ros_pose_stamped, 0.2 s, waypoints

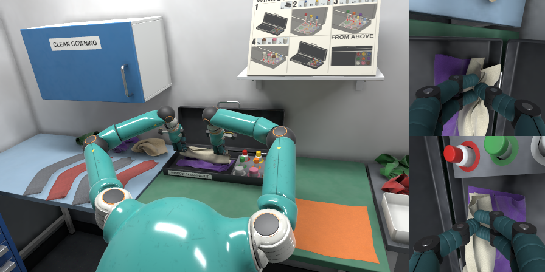R 644 51 91, 47 0 -88, -88 1 -47, 0, tips 0 -5 143, 12 5 145, -12 5 145. L 646 240 88, 48 -2 -88, 88 0 48, 0, tips 0 6 143, 12 -6 145, -12 -6 145. Base. Camera -465 -302 698, 85 33 -42, 33 -94 -8
right_pose: {position: {x: 0.6438, y: 0.0507, z: 0.0909}, orientation: {x: -0.683, y: 0.688, z: -0.172, w: 0.175}}
right_gripper: {position: 0.0000}
right_thumb: {thumb_x: 0.0000, thumb_y: -0.0049, thumb_z: 0.1428}
right_index: {index_x: 0.0115, index_y: 0.0048, index_z: 0.1448}
right_middle: {middle_x: -0.0115, middle_y: 0.0049, middle_z: 0.1449}
left_pose: {position: {x: 0.6464, y: 0.2398, z: 0.0878}, orientation: {x: 0.688, y: 0.682, z: 0.170, w: 0.180}}
left_gripper: {position: 0.0000}
left_thumb: {thumb_x: 0.0000, thumb_y: 0.0055, thumb_z: 0.1427}
left_index: {index_x: 0.0115, index_y: -0.0059, index_z: 0.1448}
left_middle: {middle_x: -0.0115, middle_y: -0.0057, middle_z: 0.1447}
base: {forward: 0.0000, left: 0.0000, turn_left: 0.000}

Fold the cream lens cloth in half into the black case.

right_pose: {position: {x: 0.6346, y: 0.0507, z: 0.0830}, orientation: {x: -0.686, y: 0.691, z: -0.158, w: 0.162}}
right_thumb: {thumb_x: 0.0000, thumb_y: 0.0094, thumb_z: 0.1348}
right_index: {index_x: 0.0115, index_y: -0.0072, index_z: 0.1388}
right_middle: {middle_x: -0.0115, middle_y: -0.0071, middle_z: 0.1388}
left_pose: {position: {x: 0.6371, y: 0.2400, z: 0.0805}, orientation: {x: 0.692, y: 0.685, z: 0.157, w: 0.166}}
left_gripper: {position: 0.0006}
left_thumb: {thumb_x: 0.0000, thumb_y: -0.0083, thumb_z: 0.1351}
left_index: {index_x: 0.0115, index_y: 0.0055, index_z: 0.1396}
left_middle: {middle_x: -0.0115, middle_y: 0.0062, middle_z: 0.1387}
base: {forward: -0.0001, left: 0.0000, turn_left: 0.000}
